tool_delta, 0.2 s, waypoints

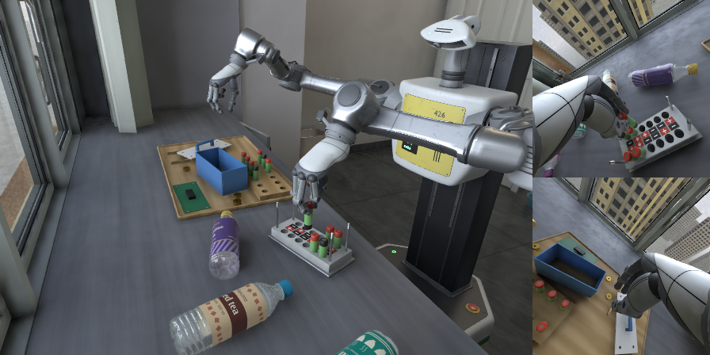R -140 316 1197, 0 100 0, -88 0 -48, 22, tips 15 31 134, 26 69 135, 7 69 135, -11 43 72. L 92 386 669, 0 100 0, 76 0 65, 10, tips 16 -37 134, 25 -63 135, 7 -63 136, -11 -46 60. Base. Camera 521, 0 43 90, 100 0 0

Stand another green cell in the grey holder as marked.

R500500500500500500501t500500500i500500500m500500500r500500500 L501500531500500500490t500493498i499505498m500504498r500501501 B500500500
